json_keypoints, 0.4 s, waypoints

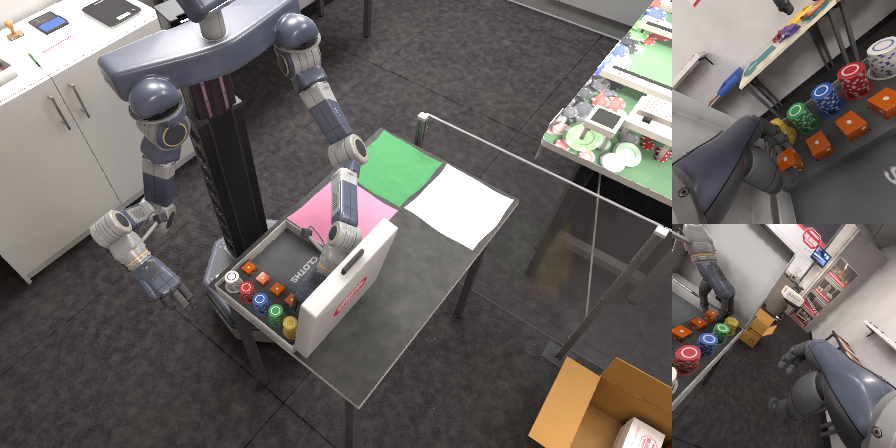R 404 -403 182, 25 5 -97, 95 17 26, 45, tips 15 16 125, 24 77 126, 7 77 126, -10 40 66, -21 39 59. L 555 -149 55, 2 -14 -99, -20 97 -15, 25, tips 16 -26 124, 24 -66 126, 6 -66 125, -11 -43 56, -22 -42 51. Base. Camera 1118 -474 1284, -48 37 -80, 63 78 -2
{"right": {"points": [373.4, -409.4, 297.7, 372.6, -409.0, 173.4, 434.7, -397.6, 190.2], "thumb": [14.6, 16.5, 124.6], "index": [23.9, 76.8, 125.6], "middle": [6.8, 76.8, 125.6], "ring": [-9.7, 40.0, 66.0], "little": [-21.0, 39.3, 59.3]}, "left": {"points": [551.8, -131.7, 173.3, 550.3, -127.1, 51.3, 559.3, -171.0, 57.9], "thumb": [15.7, -25.5, 124.3], "index": [24.4, -65.6, 125.7], "middle": [6.1, -66.1, 124.7], "ring": [-10.5, -42.7, 56.1], "little": [-22.1, -42.1, 51.2]}, "base": [0.0, 0.0, 0.000]}

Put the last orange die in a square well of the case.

{"right": {"points": [373.6, -409.4, 297.6, 372.6, -409.1, 173.2, 435.0, -397.6, 190.1], "thumb": [14.7, 16.2, 124.6], "index": [23.9, 76.9, 125.6], "middle": [6.8, 76.6, 125.5], "ring": [-9.7, 40.0, 66.2], "little": [-21.1, 39.3, 59.1]}, "left": {"points": [551.4, -131.4, 171.7, 551.2, -133.9, 50.7, 557.4, -163.5, 55.2], "thumb": [15.7, -40.5, 120.3], "index": [23.1, -56.9, 123.5], "middle": [6.2, -60.0, 123.0], "ring": [-10.8, -43.0, 56.1], "little": [-21.5, -41.7, 51.7]}, "base": [0.0, -0.1, 0.000]}
